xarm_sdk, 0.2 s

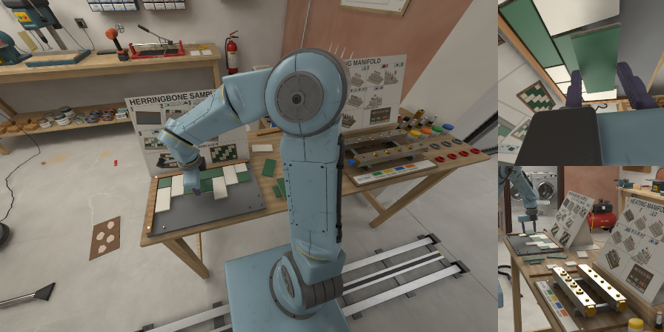R 409 248 78, 8 -2 -100, -100 6 -8, 48. Base. Head -15 47. Camera 17 165 533, 66 -17 -73, -25 -97 0
arm.set_servo_cartesian([409.0, 247.8, 78.4, -175.6, -0.6, -93.7])
arm.set_gripper_position(564)
base.move(0.0, 0.0, 0.0)
head.move(-14.6, 47.2)

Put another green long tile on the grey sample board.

arm.set_servo_cartesian([397.6, 292.0, 62.4, -175.0, -0.2, -90.7])
arm.set_gripper_position(449)
base.move(0.0, -0.1, 0.0)
